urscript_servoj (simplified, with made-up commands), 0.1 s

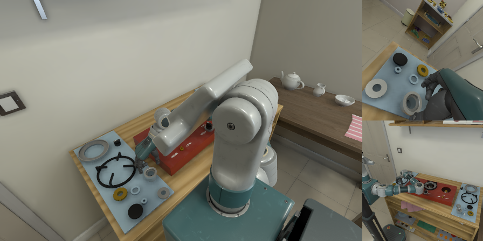R joints 74 55 -74 120 94 -62 -18, 430 -52 945, 0 0 -100, 18 98 0, 49, tips 15 8 127, 17 87 128, 5 56 109, -10 40 66, -21 39 60. Torso joints 658. Base. Camera -24 183 1558, 57 -55 -61, -71 -70 -4
servoj([1.2888, 0.9530, -1.2895, 2.0990, 1.6354, -1.0770, -0.3113])
rq_move(125)
set_thumb([0.015, 0.008, 0.127])
set_index([0.017, 0.087, 0.128])
set_middle([0.005, 0.056, 0.109])
set_ring([-0.010, 0.040, 0.066])
set_little([-0.021, 0.039, 0.060])
set_torso([0.658])
set_base([0.000, 0.000, 0.0000])

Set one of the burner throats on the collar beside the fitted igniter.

rq_move(0)
set_thumb([0.015, -0.012, 0.123])
set_index([0.023, 0.106, 0.125])
set_middle([0.006, 0.102, 0.126])
set_base([0.000, 0.000, 0.0002])
